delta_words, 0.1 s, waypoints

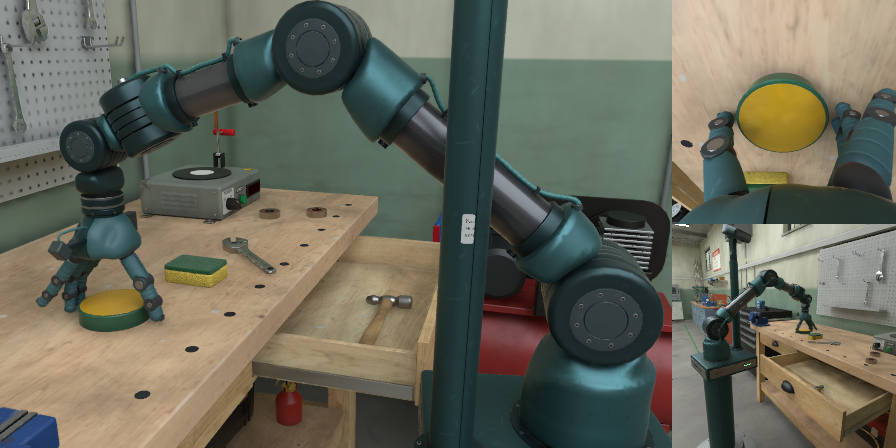R -338 382 864, 0 100 0, -96 0 28, 126, tips 0 -74 145, 35 100 131, 12 71 147, -12 71 147, -35 101 131. Camera 562, 0 28 96, 100 -1 0

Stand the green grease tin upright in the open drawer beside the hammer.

R down 1 away 1 close 17t500508500i500503498m500490500r500488500l500503497
